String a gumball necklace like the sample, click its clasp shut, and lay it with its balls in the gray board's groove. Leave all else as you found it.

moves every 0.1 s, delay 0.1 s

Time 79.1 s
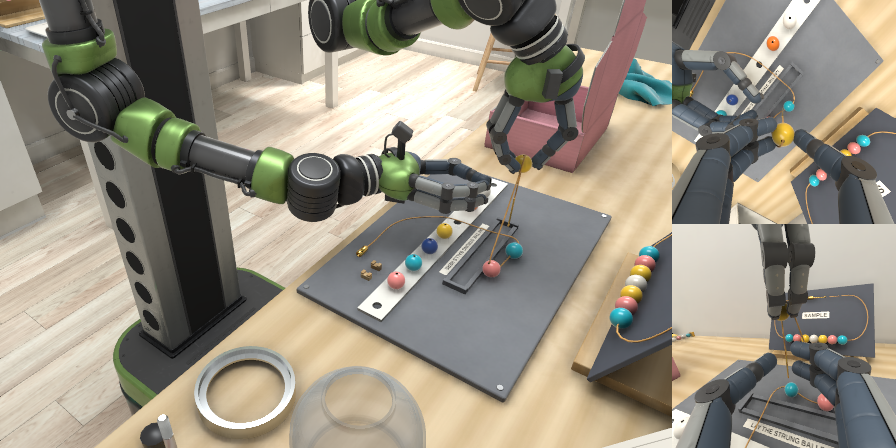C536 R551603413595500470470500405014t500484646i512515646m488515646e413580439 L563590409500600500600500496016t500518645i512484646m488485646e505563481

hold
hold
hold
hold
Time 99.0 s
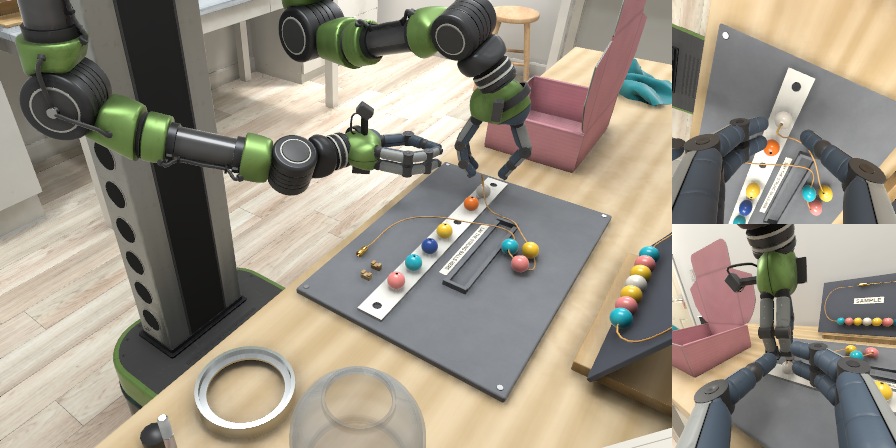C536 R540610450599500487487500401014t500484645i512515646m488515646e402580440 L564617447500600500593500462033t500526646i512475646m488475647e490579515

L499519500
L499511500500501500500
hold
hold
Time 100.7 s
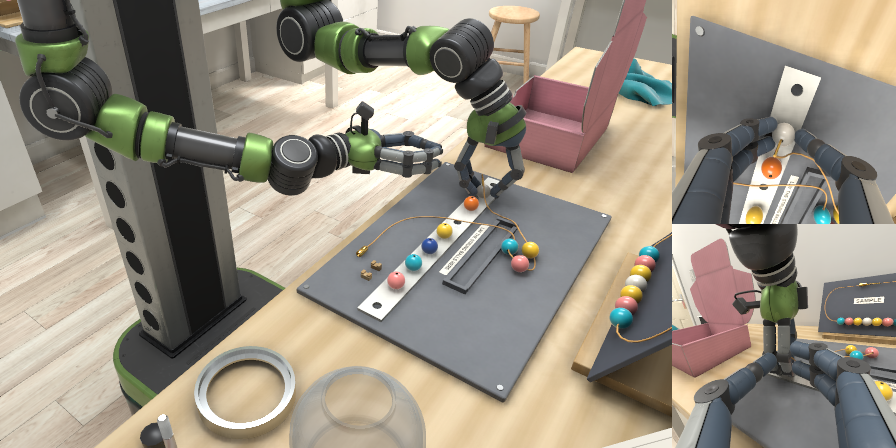C536 R540610450599500487487500401014t500484645i512515646m488515646e402580440 L564625447500600500590500457017t500519646i512484647m488484647e489579516

Li500502499
Lt500496499
hold
hold
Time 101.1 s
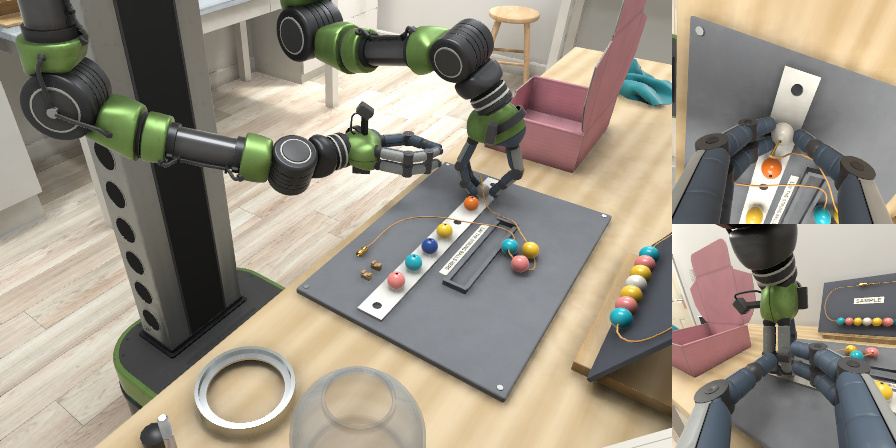C536 R540610450599500487487500401014t500484645i512515646m488515646e402580440 L564625447500600500590500457016t500517645i512483646m488484647e489579516

L499491500
L499481500
L499464500
L499452499
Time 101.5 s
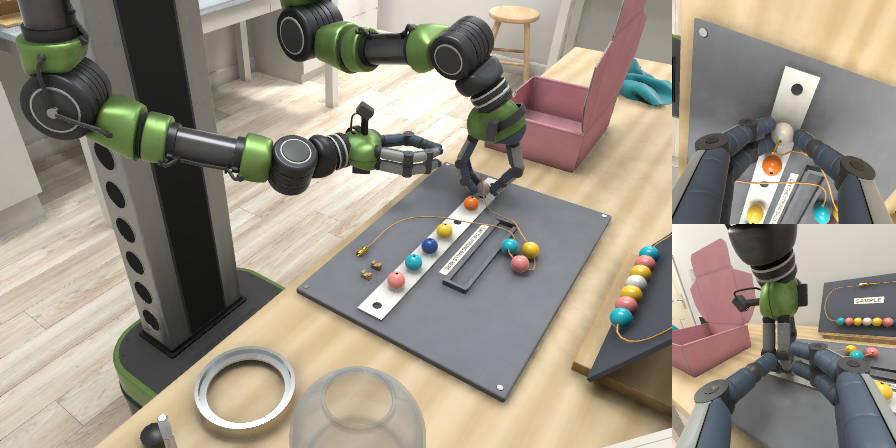C536 R540610450599500487487500401014t500484645i512515646m488515646e402580440 L564623447500600500590500457016t500517645i512483646m488484647e489579516

L499442494
R498499499 L497441485
R491499490 L495453468
R483499479 L492469452
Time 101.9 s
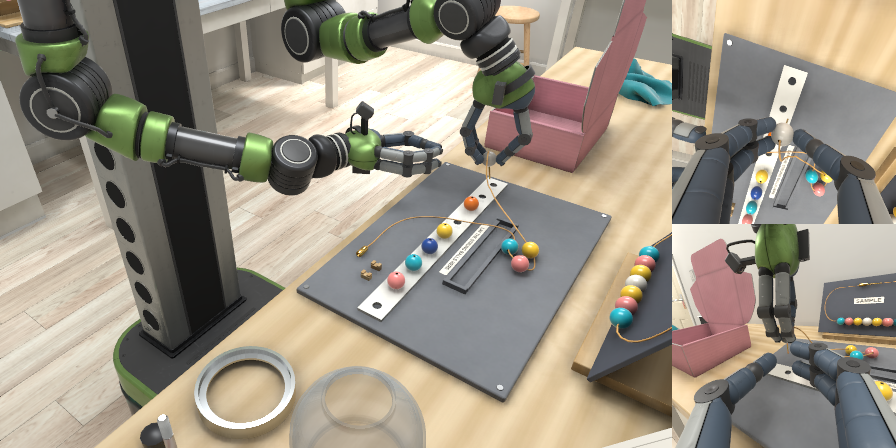C536 R540610450599500487487500401014t500484645i512515646m488515646e402580440 L564606445500600500590500457016t500517645i512483646m488484647e492578513

R475500465 L490484439i500503499m500505498
R473500454500501500500 L489491434
R479500446500503500500 L489495432
R489500442500506500500 L489496434t500495499
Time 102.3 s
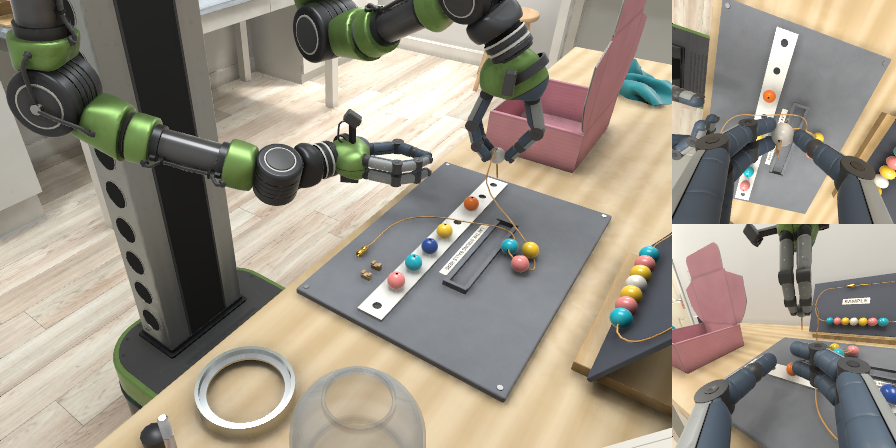C536 R534610441599500487487500401014t500484645i512515646m488515646e396579442 L561598428500600500590500457016t500517645i512484646m488485647e498574500

R505499442499508500500 L490497441
R518500444499508500500 L492497451
R528500448500508500500 L494498463
R531501452500508500500 L496498475
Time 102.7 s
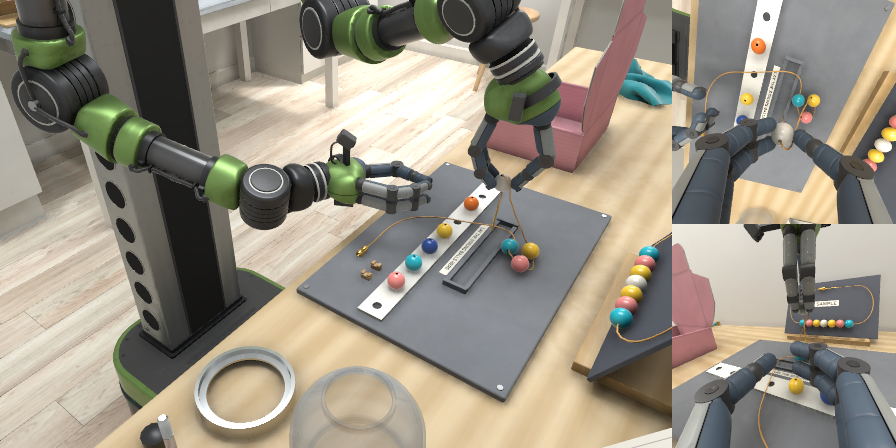C536 R533610422598500480480500402014t500484645i512515646m488515646e399580444 L558597407500600501590501457016t500517646i512484646m488485647e501567486

R528500461500507500500 L497499487
R522499470500506500500 L498499495
R513499482
hold
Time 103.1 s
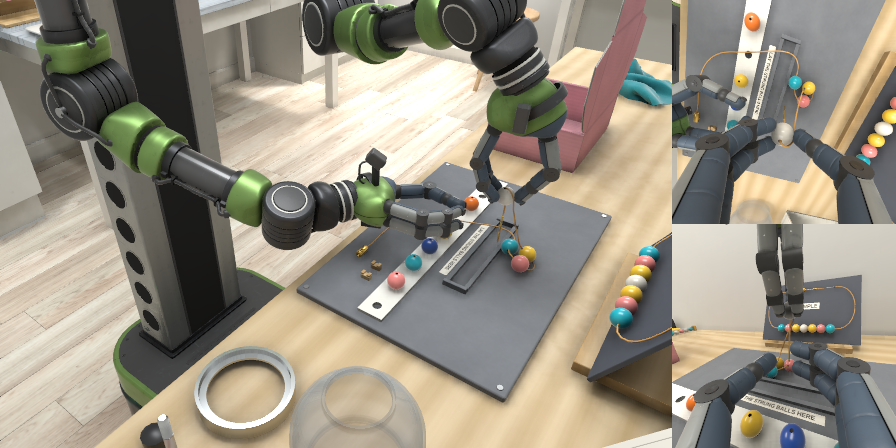C536 R542610407596500472472500404014t500484645i512515646m488515646e410580440 L557597401500600500590501457016t500517646i512484646m488485647e502565482

hold
L499499501
hold
hold
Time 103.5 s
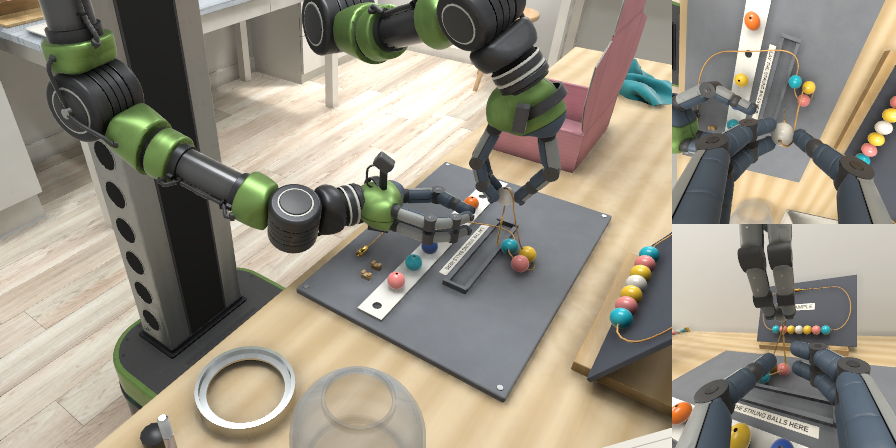C536 R544610404596500471471500404014t500484645i512515646m488515646e412580439 L557597401500600500590500457016t500517646i512484646m488485647e502565482

hold
R509501498
R518503495
R525504493
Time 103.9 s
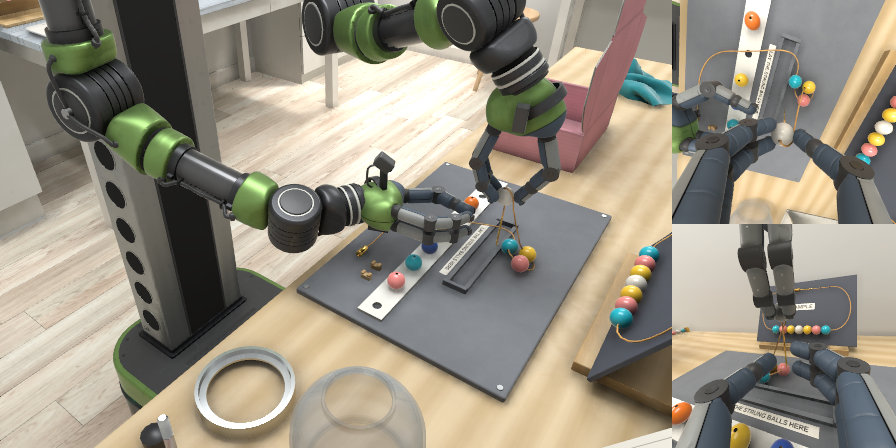C536 R544610404596500471471500404014t500484645i512515646m488515646e413580439 L557597401500600500590500457016t500517646i512484646m488485647e502565482

R525503493500501500500
R521502495
R516500497
hold
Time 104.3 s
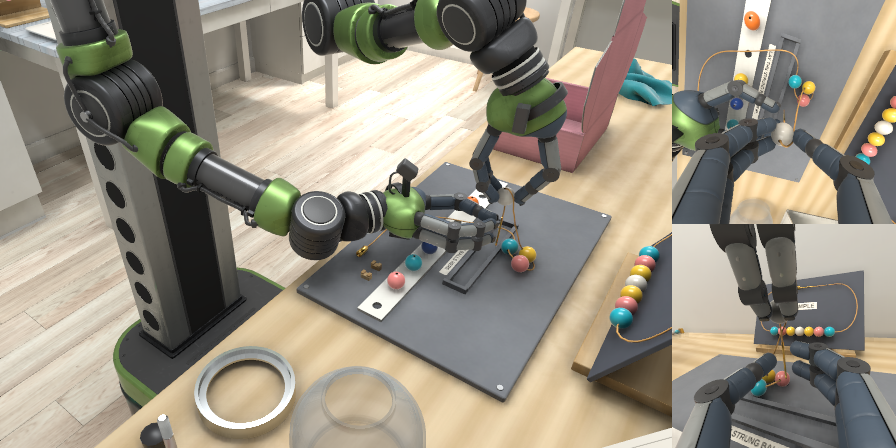C536 R553612402595500470470500405014t500484645i512515646m488515646e421580435 L557597400500600500590500457016t500517646i512484646m488485647e502565482

hold
R500499500
hold
hold
hold
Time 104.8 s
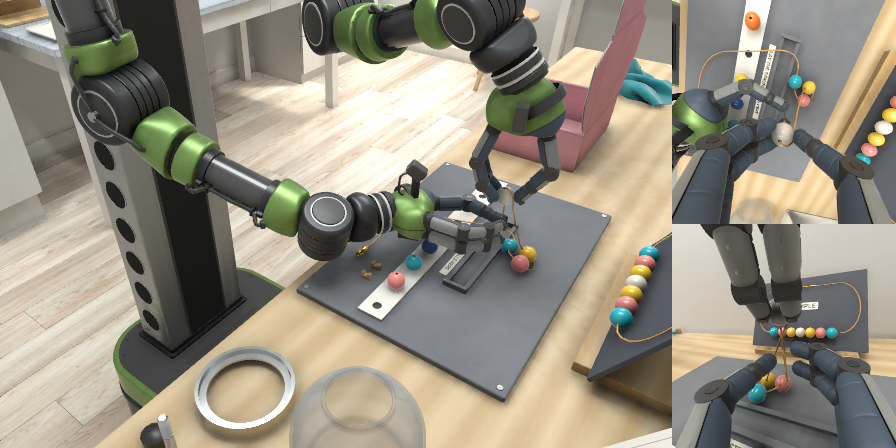C536 R555612401595500470470500405014t500484645i512515646m488515646e423579435 L557597401500600500590500457016t500517646i512484646m488485647e502565482

Rt500504500i500497500m500496500
Rt500505500i500496500
Rt500505500i500496500m500495500
Rt500505500i500496500m500495500
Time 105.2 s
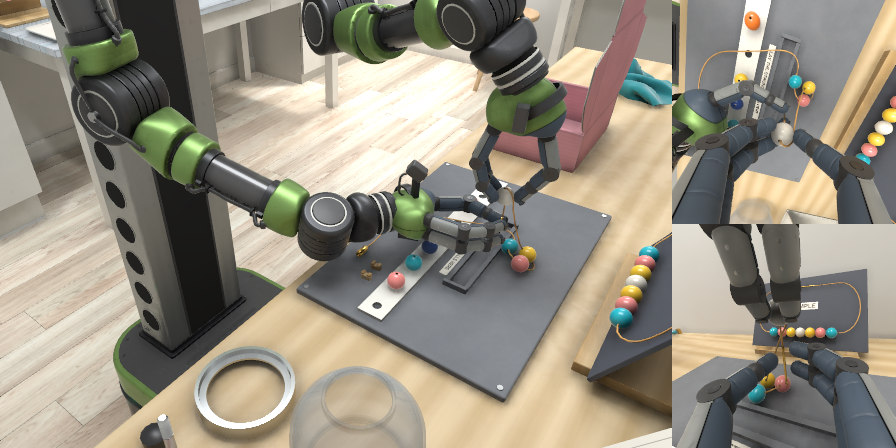C536 R555612401595500470470500405010t500486645i512513646m488513646e423579434 L557597401500600500590500457016t500517646i512484646m488485647e502565482

Rt500505500i500496500m500495500
Rt500505500i500496500m500495500
Rt500504500i500495500m500495500
Rt500502499i500499499m500499499
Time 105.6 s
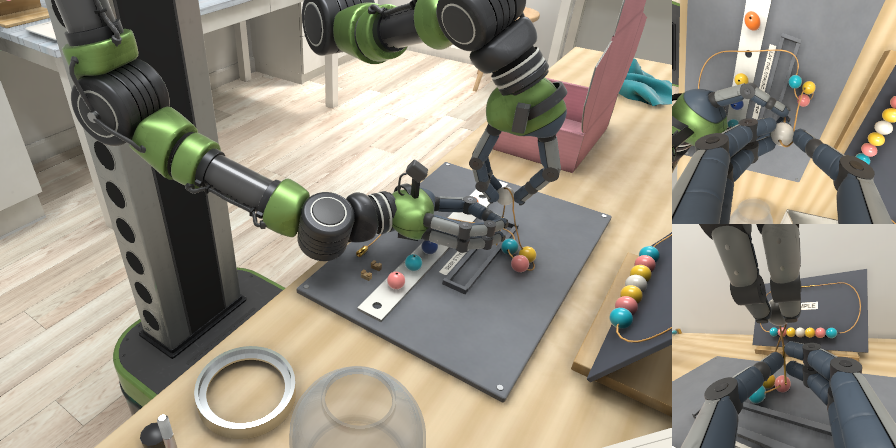C536 R555612401595500470470500405000t500491646i512509647m488508647e423579434 L557597401500600500590500457016t500517646i512484646m488485647e502565482

Rt500505497i500497498m500497498
Rt500510496i500493497m500493497
hold
hold
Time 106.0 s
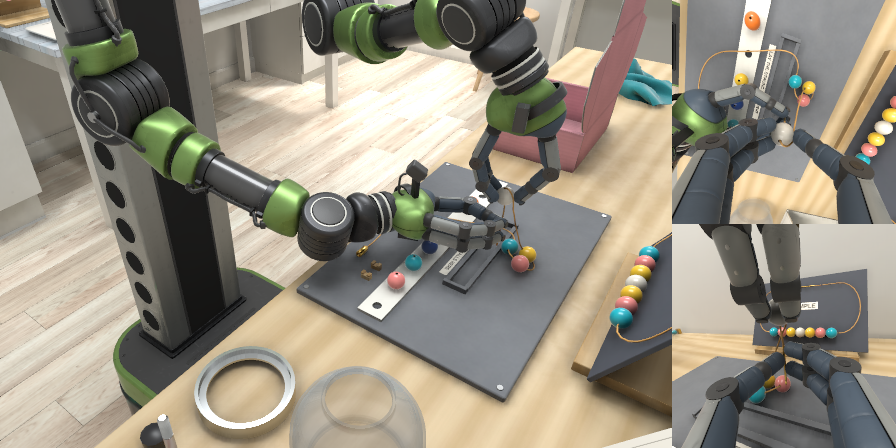C536 R555612401595500470470500405000t500493645i512509646m488508647e423579435 L557597401500600500590500457016t500517646i512484646m488485647e502565482

hold
R500501501m500492497 L504500500
R500503501 L508503498
R500504501 L513509497
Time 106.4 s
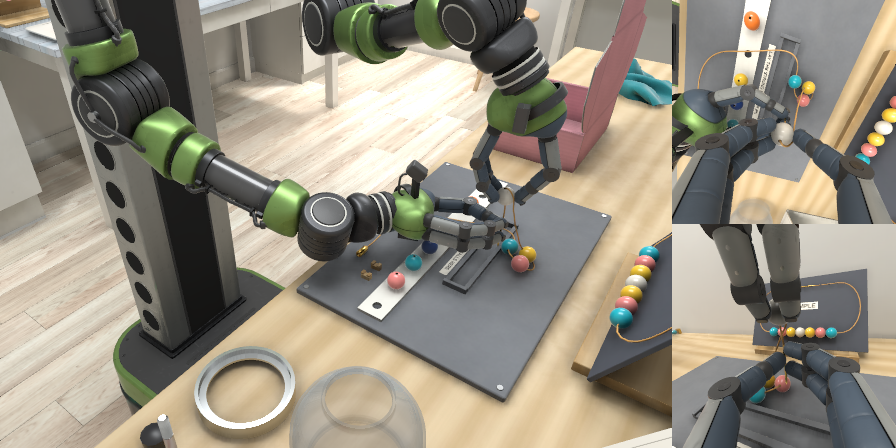C536 R555612401595500470470500405000t500494646i512508647m488508647e423579434 L557597400500600500590500457016t500517646i512484646m488484647e502564482

R500505501 L515515496
R499505501 L516519496
R499505501 L515519496
L511513498
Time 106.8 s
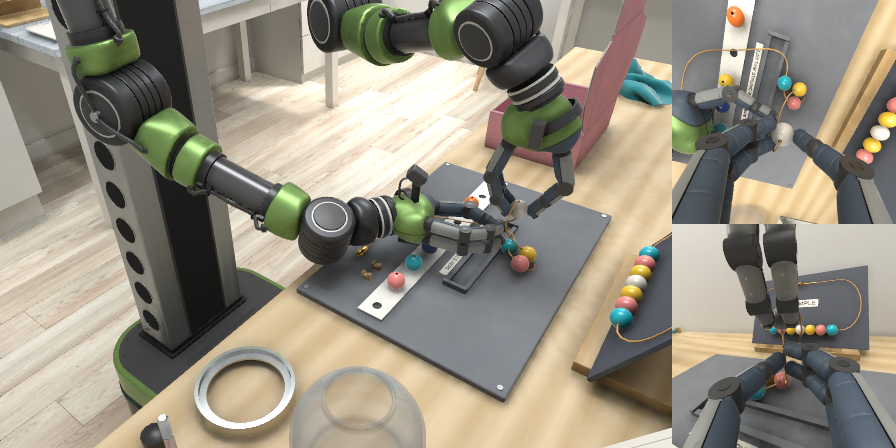C536 R555614401595500470470500405000t500493646i512508647m488507647e424579434 L562602399499600500590501457016t500517646i512484646m488484647e504563480

hold
hold
hold
hold
hold
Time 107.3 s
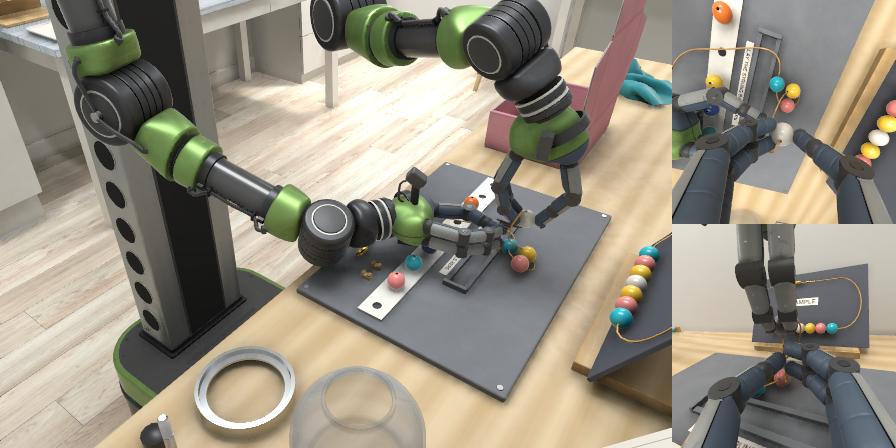C536 R555615401595500470470500405000t500493646i512508647m488507647e424579434 L564605398500600500590500457016t500517646i512484646m488484647e505562480

Lt500498499i500501500m500502499
Lt500501500i500499500m500499500
Lt500502500i500498500m500498500
Lt500503500i500497500m500497500
Lt500504500i500496500m500496500
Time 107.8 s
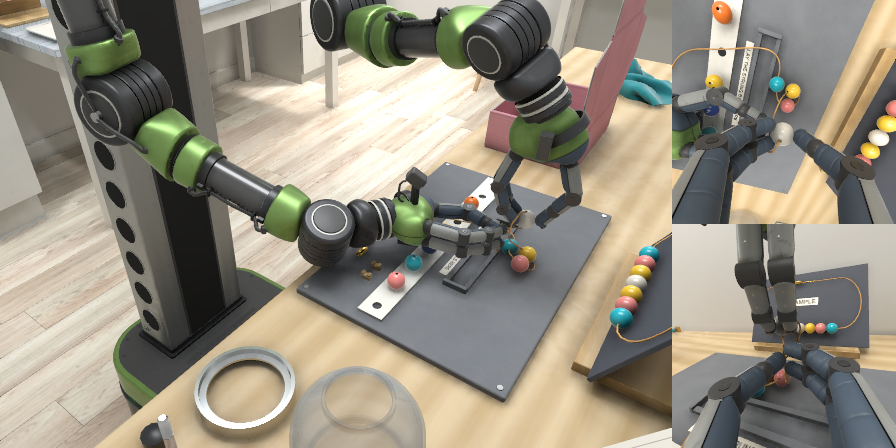C536 R555615401595500470470500405000t500493646i512508647m488507647e424579434 L564605398500600500590500457019t500519646i512482646m488483647e505562480

Lt500507500i500493500m500492500
Li500495500
hold
hold
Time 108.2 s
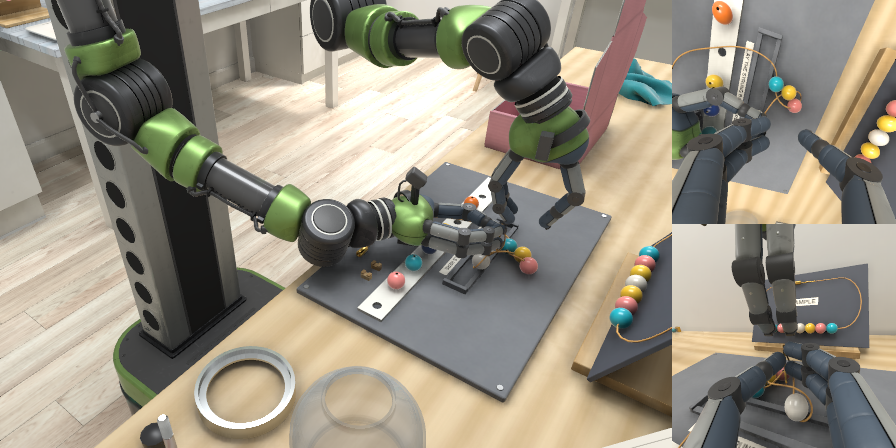C536 R555615401595500470470500405000t500493646i512508647m488507647e424579434 L564605398500600500590500457031t500525646i512477646m488477647e505562480

hold
hold
hold
L506491501500498500500
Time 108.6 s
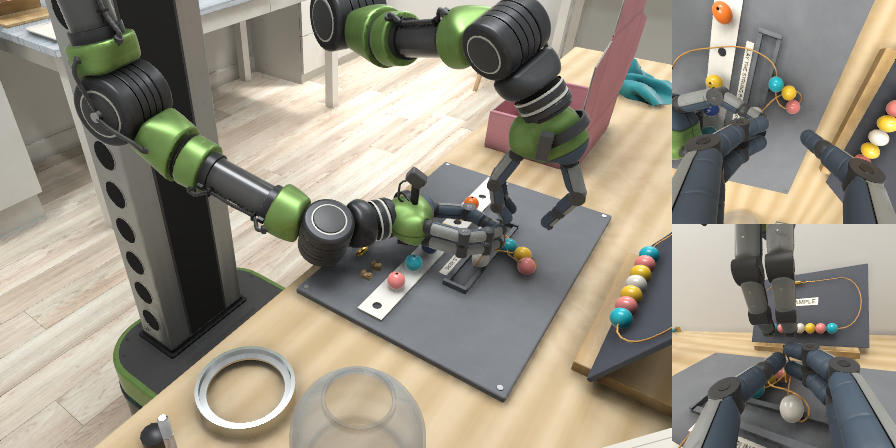C536 R555615401595500470470500405000t500493646i512508647m488507647e424579434 L564605398500600500590500457034t500526646i512476646m488475647e505562480

L516478502500494500500
L528472510500490499500
L536476523500488500500
R499490501 L537486534500488500500
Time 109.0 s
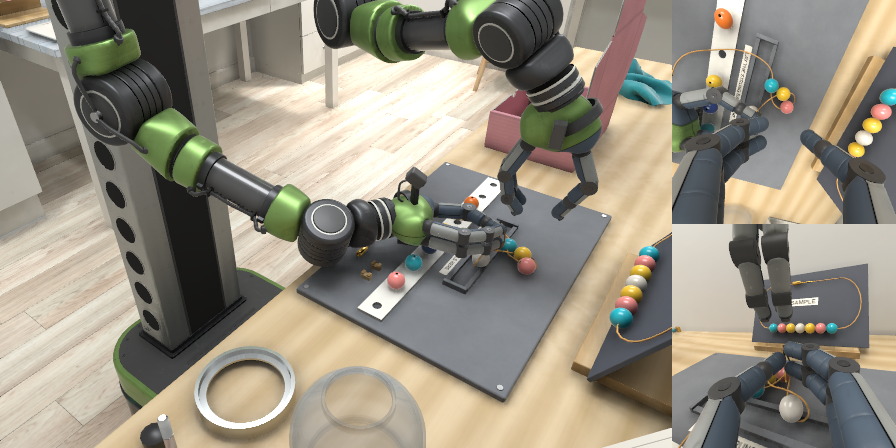C536 R555615401595500470470500405000t500493646i512508647m488507647e424579434 L569600399500600500592500462034t500526646i512476646m488475647e508560478

R498475503 L536494539500489500500
R497457505 L529498535500490499500
R496442506 L522500529500492499500
R493435508 L514500519
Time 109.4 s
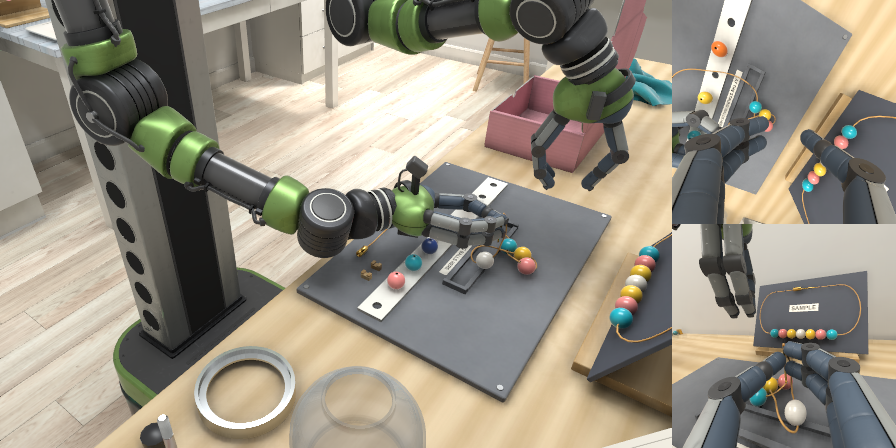C536 R555609402595500470470500405000t500493646i512508647m488507647e421580435 L581597410500600500597500474034t500526646i512476646m488475647e513560481

R491433511 L507500510500497500500
R484455519
R476489529 L500499501
R470523535
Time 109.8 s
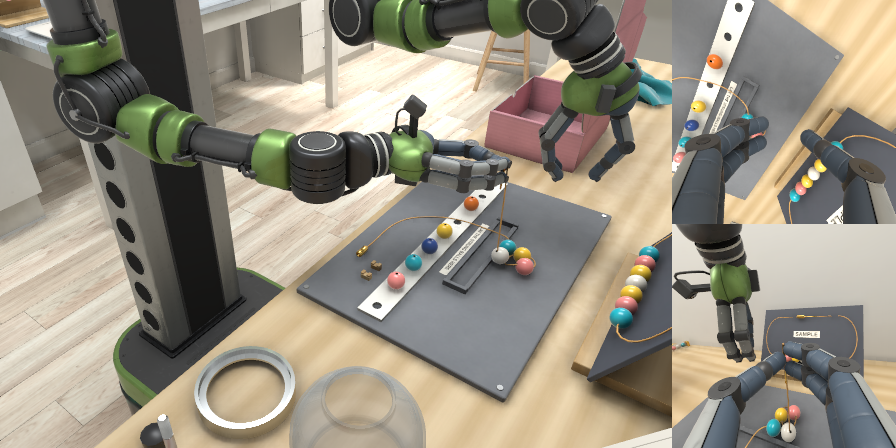C536 R552588405595500470470500405000t500493646i512508647m488507647e414580439 L584597414500600500598500479034t500526646i512476646m488475647e514561483

R469544536
R473551530
R480553522
R488547514
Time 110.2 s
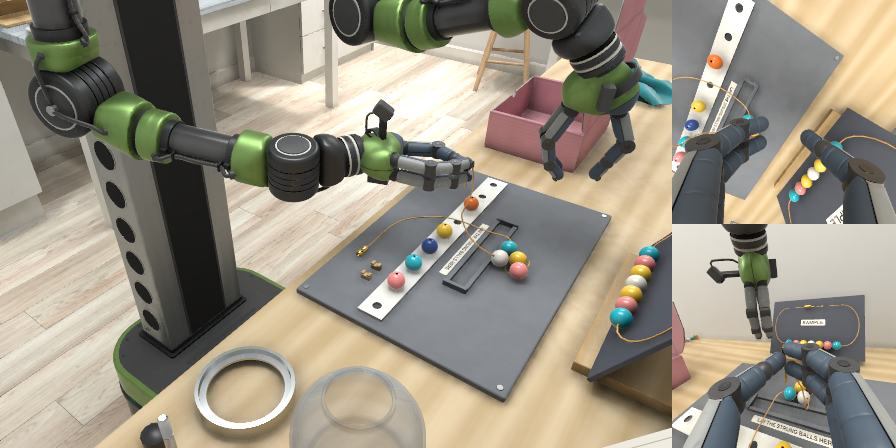C536 R543598416595500470470500405000t500493646i512508647m488507647e404580442 L584597414500600500598500479034t500526646i512476646m488475647e514561483

R494538507
R497525503
hold
hold
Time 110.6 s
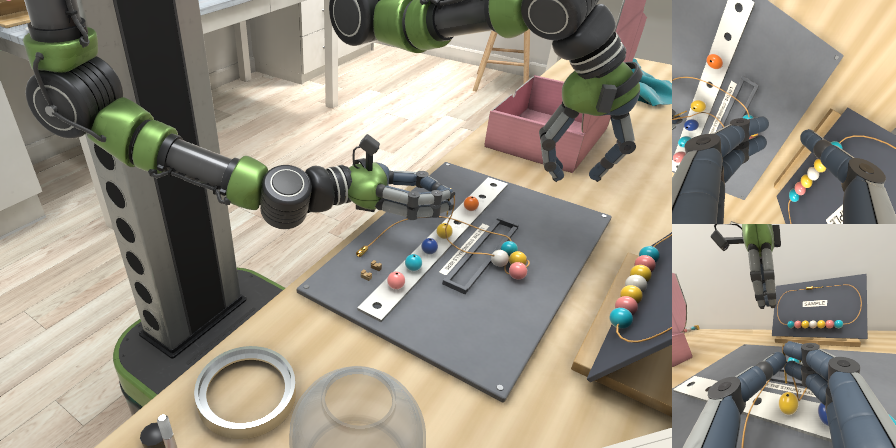C536 R540612419595500470470500405000t500493646i512508647m488507647e404580442 L585597414500600500598500479034t500526646i512476646m488475647e514561483

hold
hold
R500502500
R500505499
R499507499
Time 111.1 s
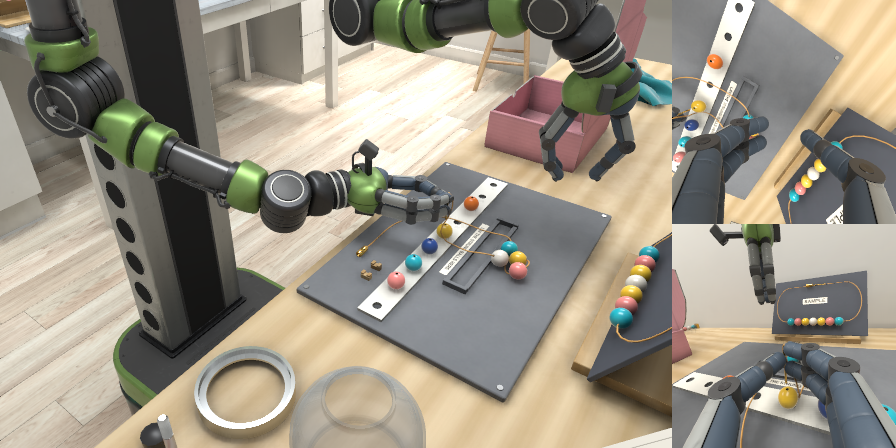C536 R540614420595500470470500405000t500493646i512508647m488507647e405580442 L584597414500600500598500479034t500526646i512476646m488475647e514561483

R499508500
R499509501
R499509501
R499507501
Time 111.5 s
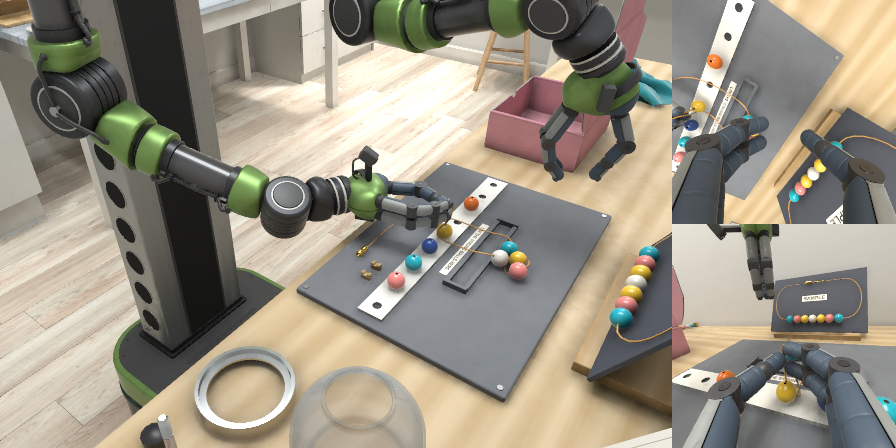C536 R540616419595500470470500405000t500493646i512508647m488507647e406580442 L585597414500600500598500479034t500526646i512476646m488475647e514561483

hold
hold
hold
Rm500493497
Rt500504497i500496498m500496498
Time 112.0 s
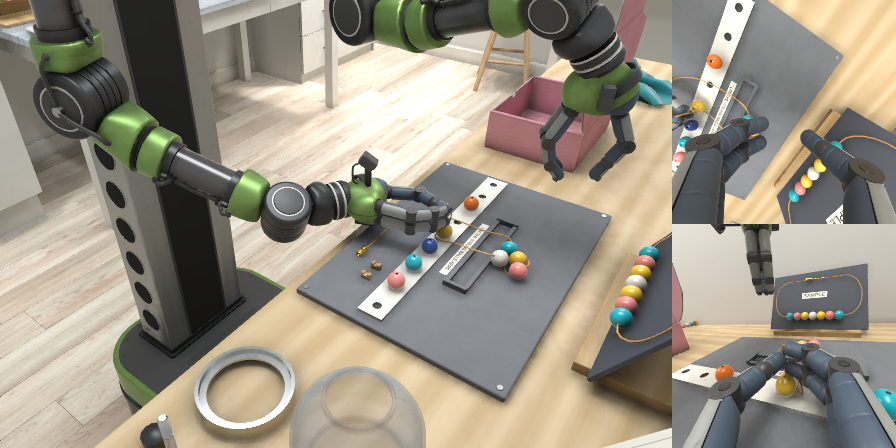C536 R540618419595500470470500405000t500493646i512508647m488507647e407580441 L585597414500600500598500479034t500526646i512476646m488475647e514561483

Rt500496499i500502499m500503499
Rt500491500i500506500m500507500
Rt500491500i500507500m500508500
Rm500506500
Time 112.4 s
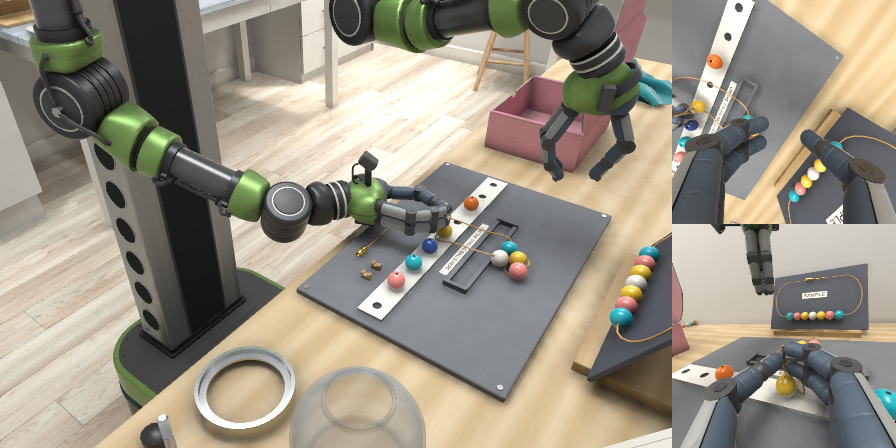C536 R540618419595500470470500405003t500490645i512510646m488510646e407580441 L585597414500600500598500479034t500526646i512476646m488475647e514561483

hold
Ri500501500m500501500
Rt500501500 L497500501
Rt500501500 L486502500500501500500
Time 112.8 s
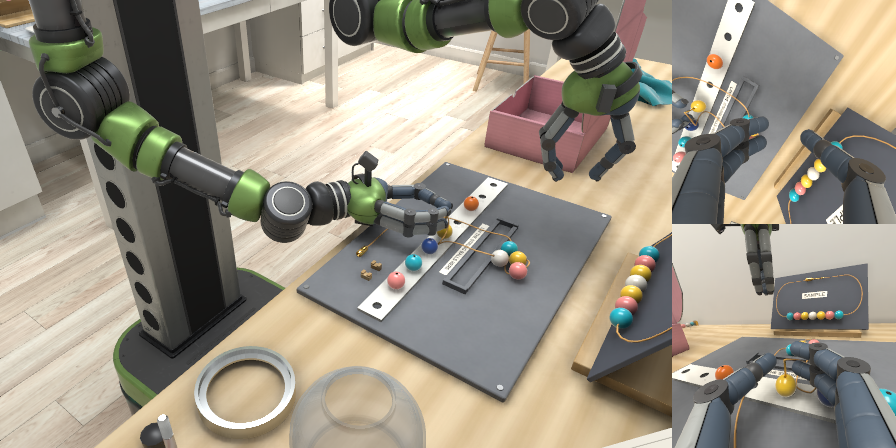C536 R540618419595500470470500405015t500483645i512515646m488515646e407580441 L585597414500600500598500479034t500526646i512476646m488475647e514561483

R498499501 L472505500500502500500
R491498503 L455508499500503500500
R482496506 L444510499500503500500
R468491510 L437511499500503500500
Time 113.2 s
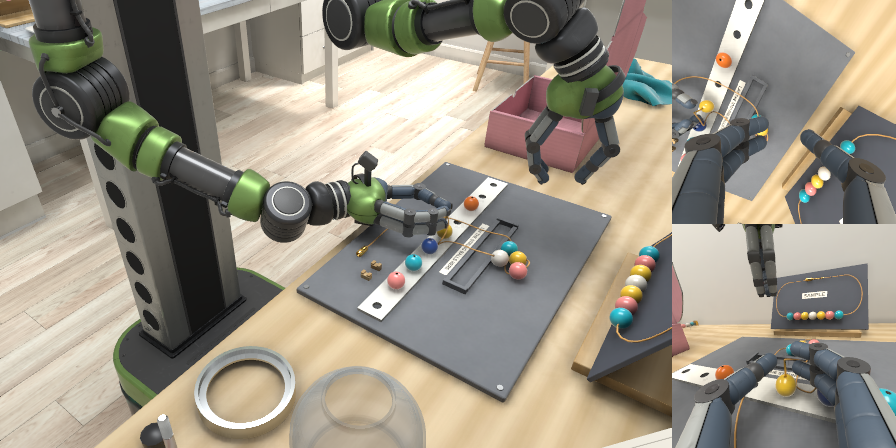C536 R539618419595500470470500405014t500484645i512515646m488516647e406580442 L578598414500600500597500477034t500526646i512476646m488475647e510564485

R458485514 L436512500500503500500
R453479516 L437517504500504500500
R456476516 L441521508500504500500
R469482511 L451525513
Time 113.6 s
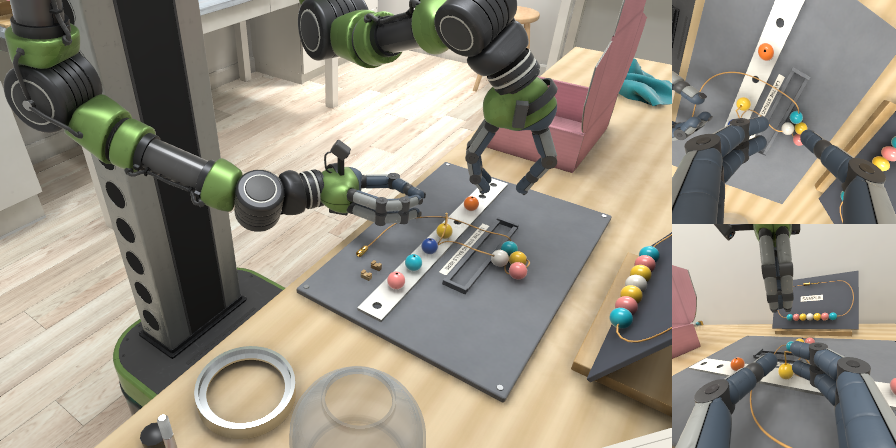C536 R527614423595500470470500405014t500484645i512515646m488516647e393579445 L557602414501600500596499474034t500526646i512476646m488475647e498570491

L463525515500502501500
R495496502 L479518512500502501500
L490510507
hold
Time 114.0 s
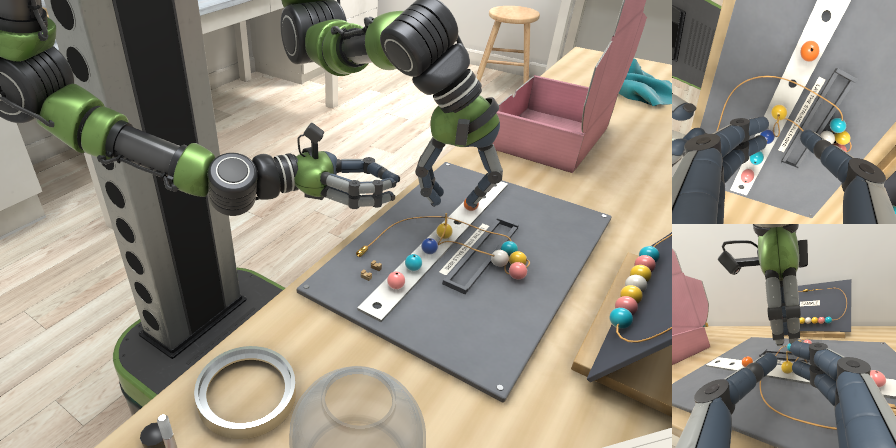C536 R520610426595500470470500405014t500484645i512515646m488516647e385576447 L543610418500600500596500471034t500526646i512476646m488475647e491575499

hold
hold
L499505502500492500500
L500512502500484500500
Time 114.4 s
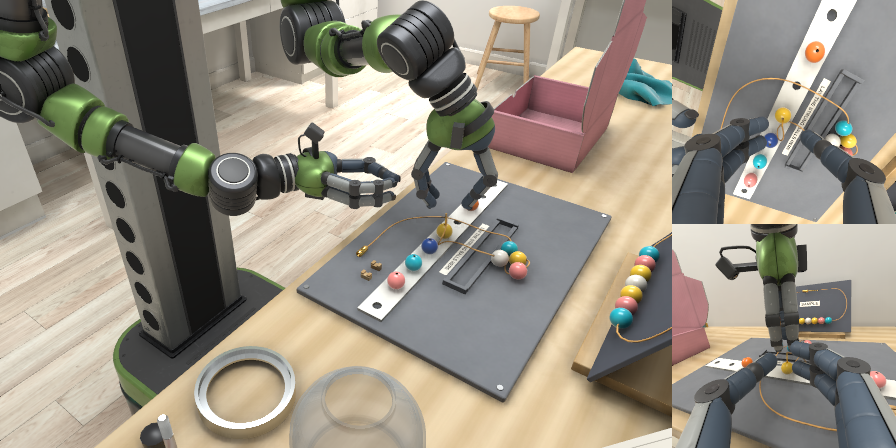C536 R520610426595500470470500405014t500484645i512515646m488516647e384576447 L543611419500600500595500470034t500526646i512476646m488475647e490575500

L500517501500478500500
L500519500500476500500
L500519500500476500500
L499519501500477499500
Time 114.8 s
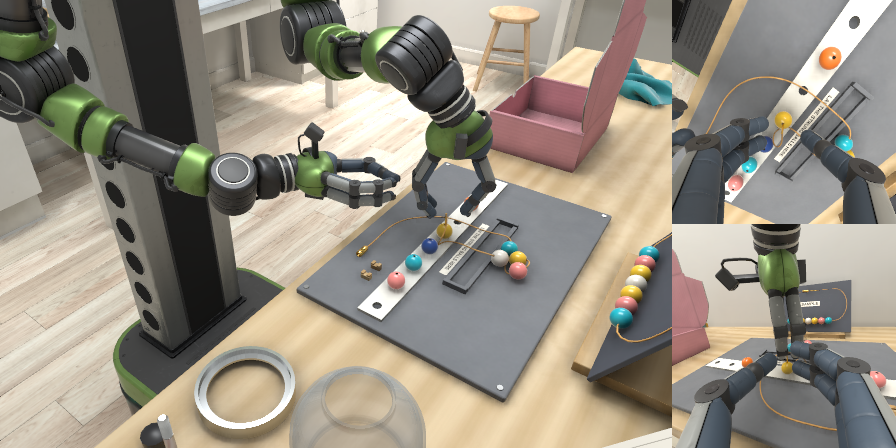C536 R520610426595500470470500405014t500484645i512515646m488516647e384576447 L543616419500600500599500490034t500526646i512476646m488475647e491575498

L499520502500483499500
L499520502
L500515502500497500500
L500508501
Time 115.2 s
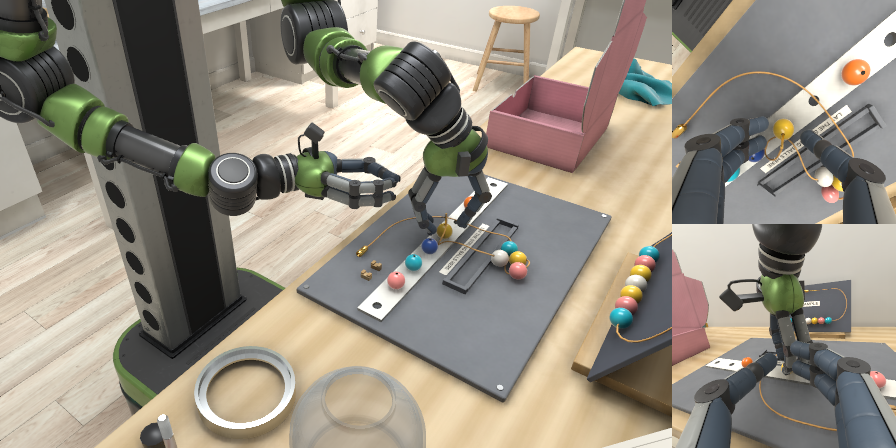C536 R520610426595500470470500405014t500484645i512515646m488516647e384576447 L542623419500600500599500511034t500526646i512476646m488475647e491574496

hold
hold
hold
Lt500494500i500504501m500506500
hold
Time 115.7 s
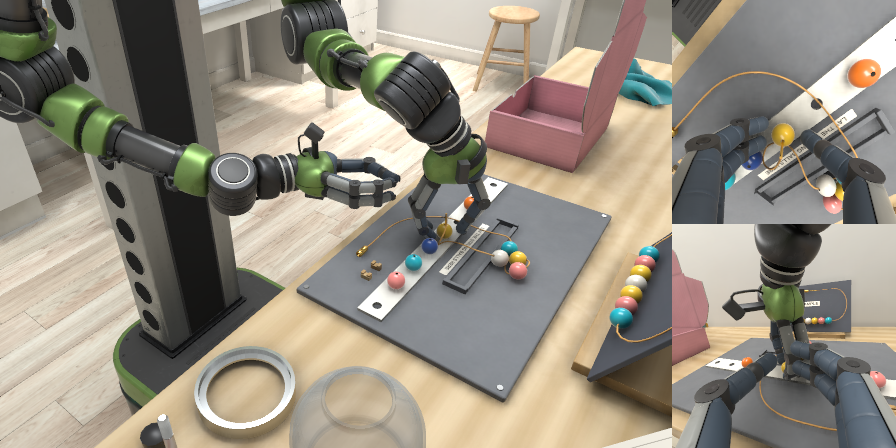C536 R520610426595500470470500405014t500484645i512515646m488516647e384576447 L542625419500600500599500512034t500526646i512476646m488475647e491574496

Lt500494500i500505500m500506500
Lt500494500i500506500m500506500
Lt500494500i500506500m500506500
Lt500494500i500506500m500506500
